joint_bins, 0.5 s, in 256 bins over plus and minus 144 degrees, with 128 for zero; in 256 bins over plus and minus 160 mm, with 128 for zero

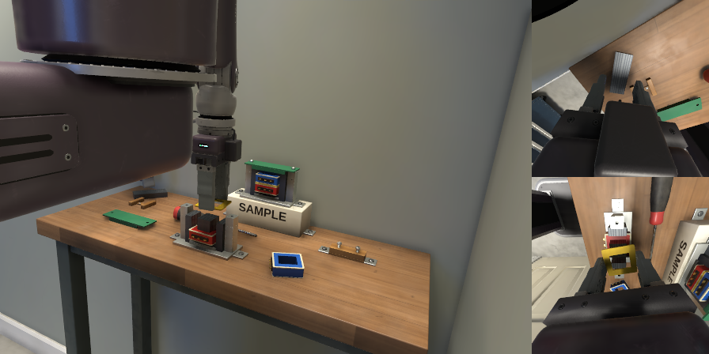R joints -22 42 25 99 -2 15 105, 399 -52 100, -1 -1 -100, 99 16 -1, 53. L joints 9 60 23 67 12 24 -57, 546 249 50, 11 -7 -99, -61 -79 -2, 50. Torso joints 845. Base. Camera -141 -394 323, 88 39 -27, 42 -90 7

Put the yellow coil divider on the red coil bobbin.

127 130 129 127 127 126 136 133 128 128 128 128 128 128 128 135 128 128 128 128
